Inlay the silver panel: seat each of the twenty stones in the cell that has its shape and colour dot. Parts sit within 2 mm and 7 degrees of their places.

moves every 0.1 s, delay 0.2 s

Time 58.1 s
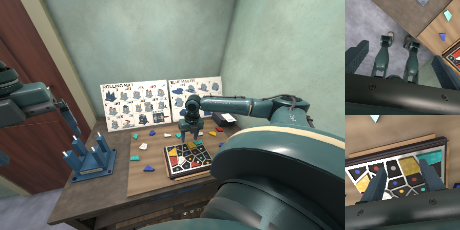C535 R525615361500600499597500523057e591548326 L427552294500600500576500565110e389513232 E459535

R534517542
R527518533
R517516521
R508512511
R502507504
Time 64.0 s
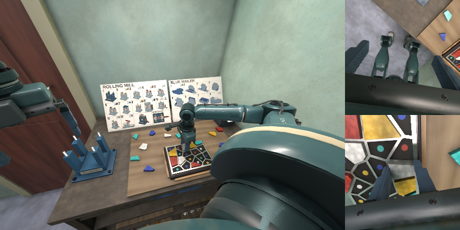C535 R515621350501600500467500594039e586556329 L427552294500600500576500565110e389513232 E459535

hold
hold
hold
R500490500500499500505
R500479502500497500500
R498466508500492500500
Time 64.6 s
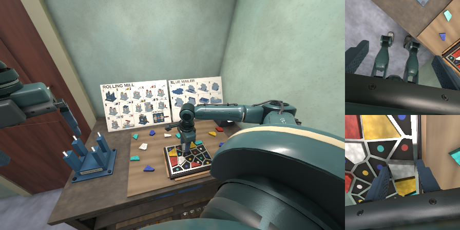C535 R515619350501600500466500594048e587555329 L427552294500600500576500565110e389513232 E459535

R495462516500486500500
R490472532500480500500
R487492545499477500500
R487516547499477500500
R488533542500477500500
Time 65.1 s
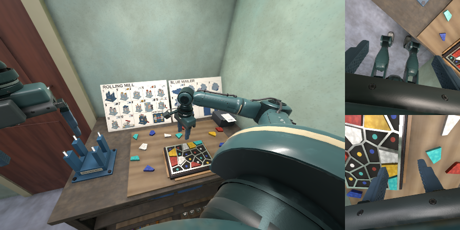C535 R512606362500600500442501582052e580558333 L427552294500600500576500565110e389513232 E459535

R492540531501480500500
R495538520501484500500
R498528510501490500500
R499518504501494500500
R500508501
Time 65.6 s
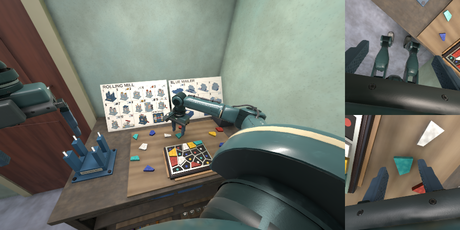C535 R508622376501600499420501560052e571566336 L427552294500600500576500565110e389513232 E459535

hold
hold
R500505500
R500509500
R500508500
hold
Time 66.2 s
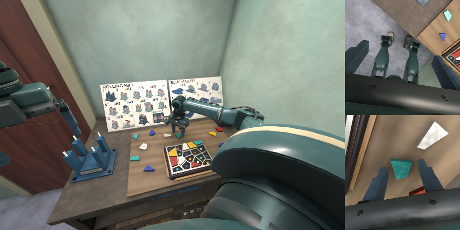C535 R508626377501600499418501558052e570567336 L427552294500600500576500565110e389513232 E459535

hold
hold
R500500500500500500460
R500500500500500500460
R500500500500500500460
R500500500500500500462
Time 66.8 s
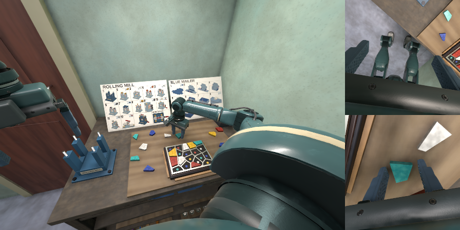C535 R508627377501600499418501558042e570568336 L427552294500600500576500565110e389513232 E459535

hold
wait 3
R501493499500502500500
R503486496500506500500
R507480489500516500500
R512479480500527500500
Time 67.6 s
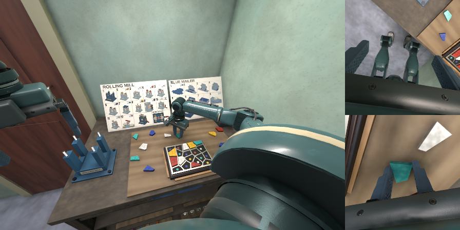C535 R508624376501600500421501561034e571567335 L427552294500600500576500565110e389513232 E459535

R517480473500536500500
R521483469500541500500
R522488466499543500500
R522491464499544500500
R523494464499544500500
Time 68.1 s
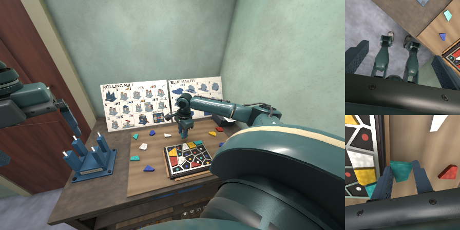C535 R517615362500600500472500596034e585557330 L427552294500600500576500565110e389513232 E459535

R523497464499544500500
R523500464499544500500
R523503465500543500500
R520506470500538500500e513468483
R515508476499531500500
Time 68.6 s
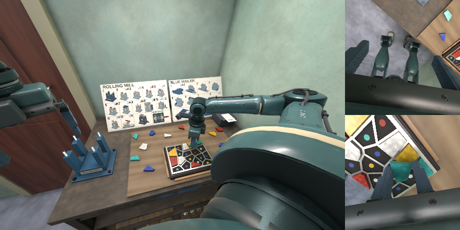C535 R529614344501600500548500588034e597536321 L427552294500600500576500565110e389513232 E459535

R509508486499520500500
R505507493500510500500
R501505498
hold
hold
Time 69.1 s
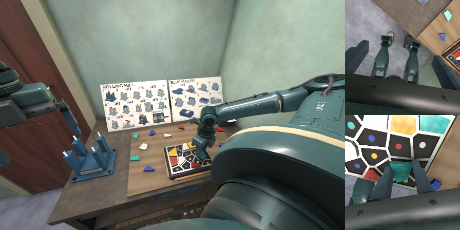C535 R533617336500600500573500568034e599531317 L427552294500600500576500565110e389513232 E459535

hold
R500503500
R500507500
R500512500500501500500
R500514500
R500506500
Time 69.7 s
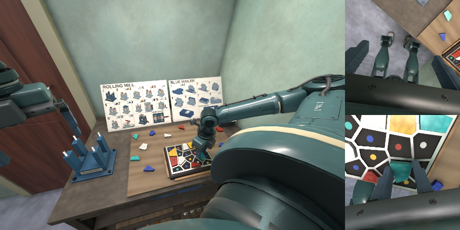C535 R533620336500600500573500568034e598532318 L427552294500600500576500565110e389513232 E459535

R500501500
hold
R500500499
hold
hold
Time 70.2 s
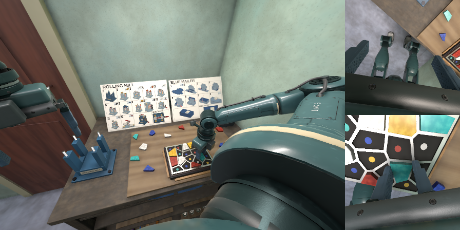C535 R533620337500600500574500568034e598532318 L427552294500600500576500565110e389513232 E459535

R500500499500500500510
R500500499500500500507
R500500500
hold
hold
hold
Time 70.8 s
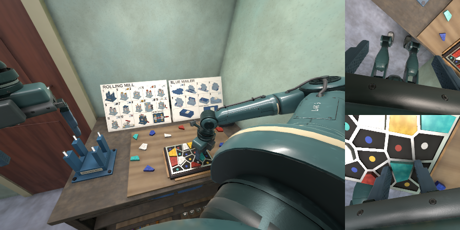C535 R533621336500600500574500568041e598532318 L427552294500600500576500565110e389513232 E459535

R501491501500500500523
R503480502500501500500
R509467505500505500500
R517462510500510500500
R530469518500513500500
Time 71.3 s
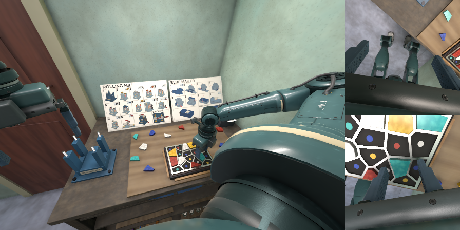C535 R535613337500600500575500566060e600527315 L427552294500600500576500565110e389513232 E459535

R541483526500514500500
R547500529499515500500
R548513529500515500500
R545525527500515500500
R541532523500514500500
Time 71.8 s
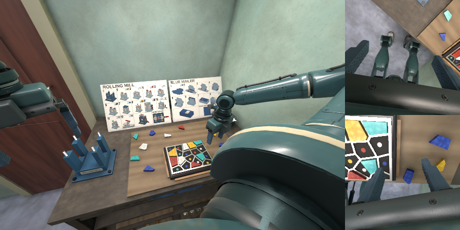C535 R555607350500600499590500544064e602515305 L427552294500600500576500565110e389513232 E459535

R531535517500513500500
R521533512500510499500
R511525506500506499500
R504515503501503500500
R501507500
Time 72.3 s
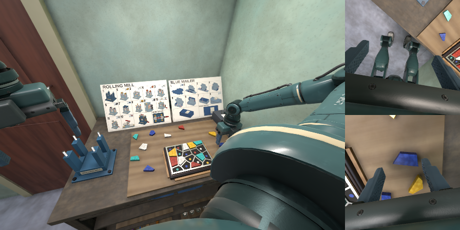C535 R570624358500600499597500525064e602520309 L427552294500600500576500565110e389513232 E459535

hold
hold
hold
R499504501
R499509501
hold
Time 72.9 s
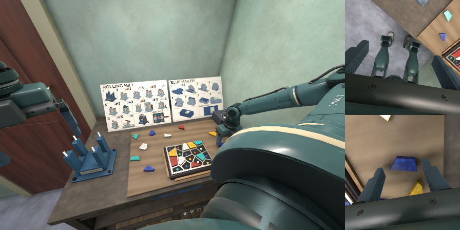C535 R570625358500600499597500525064e601521310 L427552294500600500576500565110e389513232 E459535

R500503500
hold
hold
R500500500500500500460
R500500500500500500460
R500500500500500500460
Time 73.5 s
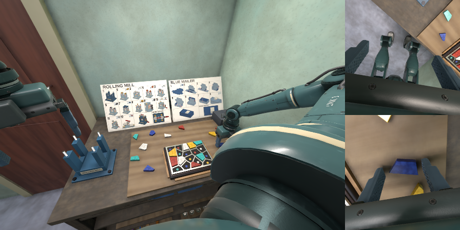C535 R570627358500600499597500525061e601522311 L427552294500600500576500565110e389513232 E459535

R500500500500500500460
R500500500500500500490
R500500500500500500490
R500500500500500499490
hold
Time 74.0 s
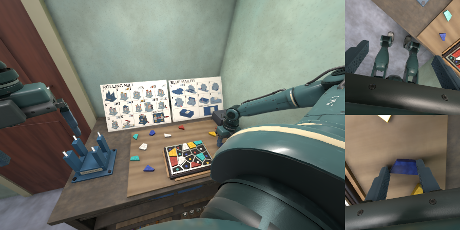C535 R570627358500600499597500525047e601522311 L427552294500600500576500565110e389513232 E459535

hold
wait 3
R498495499500498500500
R496490497500494500500
R491486493500484501500
R485484489500472501500
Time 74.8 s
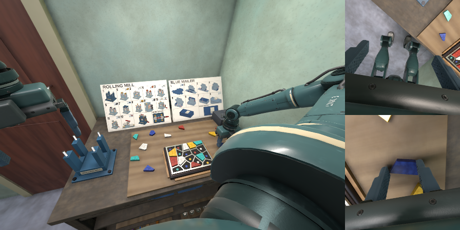C535 R569625357501600499596500528047e601521310 L427552294500600500576500565110e389513232 E459535

R481484486500462500500
R479486483500456499500
R477488482500454500500
R476489481500454500500
R476491482500454500500e502502498
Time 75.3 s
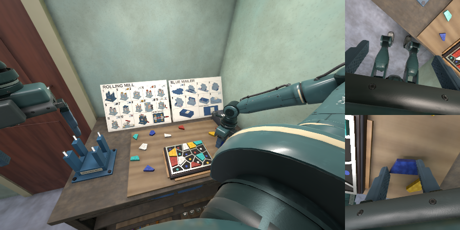C535 R561618351501600500564500577047e602518307 L427552294500600500576500565110e389513232 E459535

R476493481500454500500
R476495481499454500500
R476497481499455500500
R479501483500461500500
R484505487500469500500
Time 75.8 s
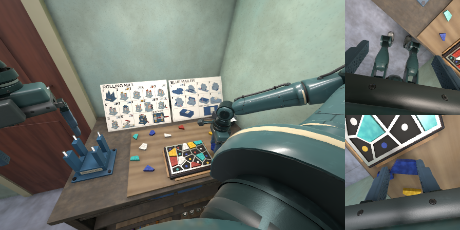C535 R547614340500600499478501598047e602519308 L427552294500600500576500565110e389513232 E459535

R491507492500480500500
R496506497500490500500
hold
R500501500
hold
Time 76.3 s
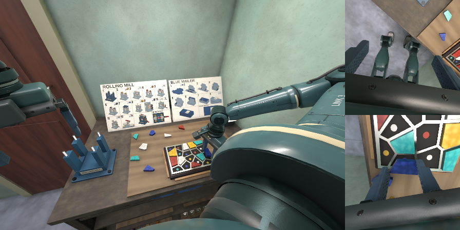C535 R542616336500600500448500585047e601522311 L427552294500600500576500565110e389513232 E459535

R500500500500500500500
R500501500
R500505500
R501510500
R501515500
R500515500
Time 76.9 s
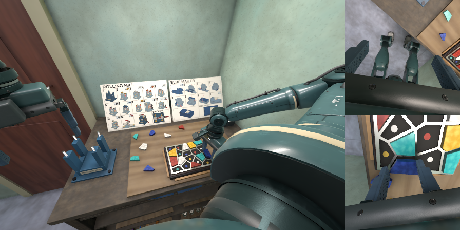C535 R542619336500600500448501585047e601523312 L427552294500600500576500565110e389513232 E459535

R500506500
R500501500
R500500500
hold
hold
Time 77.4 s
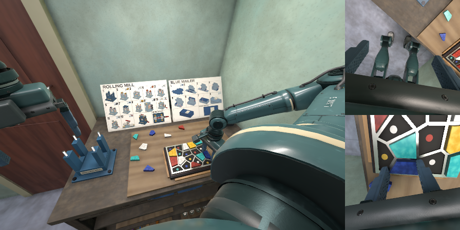C535 R542620336500600500448500585047e600524313 L427552294500600500576500565110e389513232 E459535

R500500500500500500510
R500500500500500500508
hold
hold
hold
hold
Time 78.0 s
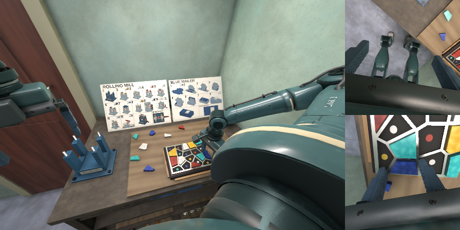C535 R542621336500600500448500585055e600524313 L427552294500600500576500565110e389513232 E459535

R501490501500502500500
R502479504500505500500
R508469513500516500500
R515467524500527500500
R523474537500537500500e505493489
R529486546499542500500
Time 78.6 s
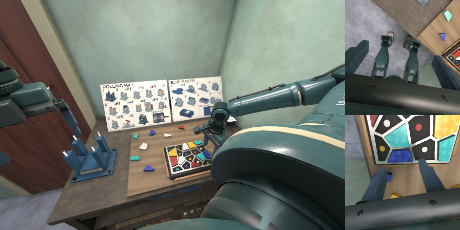C535 R546609342501600500468500595055e602518308 L427552294500600500576500565110e389513232 E459535

R532499550499544500500
R533507551500544500500
R532513550501544500500
R532518550501544500500
R531523549500544499500
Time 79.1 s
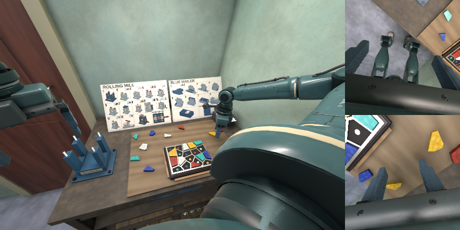C535 R562609367500600499544501590055e601523311 L427552294500600500576500565110e389513232 E459535

R529526546500543499500
R524527538501537499500
R520525530501530499500
R512519519501519499500
R506513509501509499500
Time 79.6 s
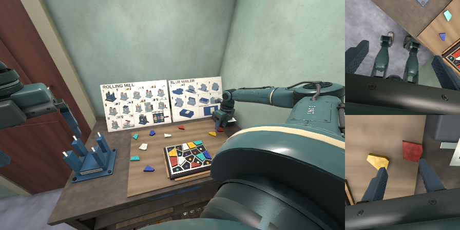C535 R576623389500600499593501536055e596539322 L427552294500600500576500565110e389513232 E459535

R502507503501503500500
hold
hold
hold
R500504500
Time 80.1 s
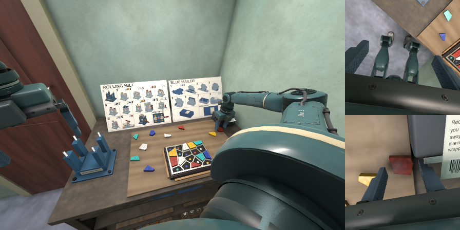C535 R577625390500600499595500532055e595543323 L427552294500600500576500565110e389513232 E459535

R500509500
R500508500
hold
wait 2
R500500500500500500460
R500500500500500500460
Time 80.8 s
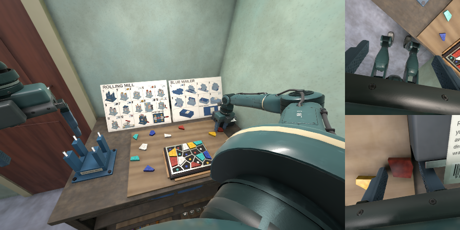C535 R577628391500600499595500532055e594544323 L427552294500600500576500565110e389513232 E459535

R500500500500500500460
R500500500500500500460
hold
hold
hold
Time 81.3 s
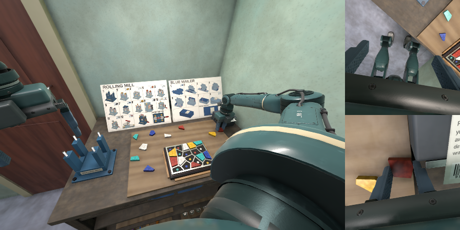C535 R577628390500600499595500532036e594544323 L427552294500600500576500565110e389513232 E459535

hold
R498495499500498500500
R495490496500494500500
R490485491500482500500
R485484485500469500500
R481486481500459500500
R478488478499454500500
R476490477499451500500
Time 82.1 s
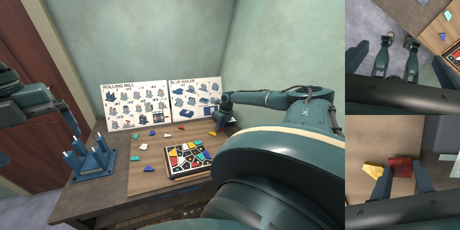C535 R572622386500600500580500560036e597537321 L427552294500600500576500565110e389513232 E459535

R476491477500450500500
R476493476500450500500
R476494476500450500500
R476494476500450500500
R476495476499450500500
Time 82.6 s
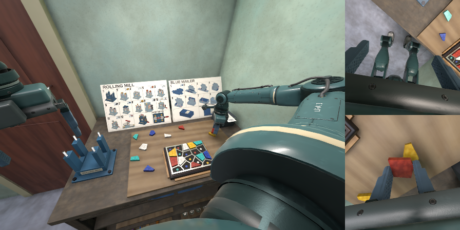C535 R560617374501600499503501600036e599531317 L427552294500600500576500565110e389513232 E459535

R476495476499450500500
R476496476500450501500
R475497476500450501500
R475498476500450500500
R475499475500450500500
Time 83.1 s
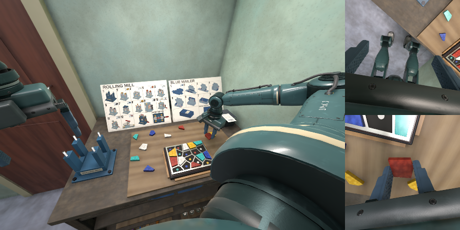C535 R547614361500600500423500564036e599529316 L427552294500600500576500565110e389513232 E459535

R476500476500450500500
R476501475499450500500
R476503476499452500500
R479504480500458500500
R484506484500466501500
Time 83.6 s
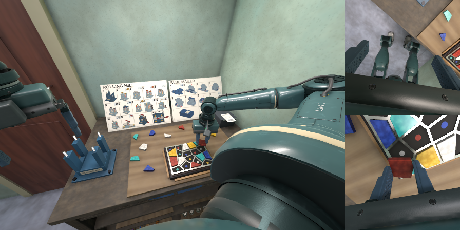C535 R534614349501600499402501479036e598534319 L427552294500600500576500565110e389513232 E459535

R490506490500478501500
R495506495500489500500
R498504498500496500500
hold
hold
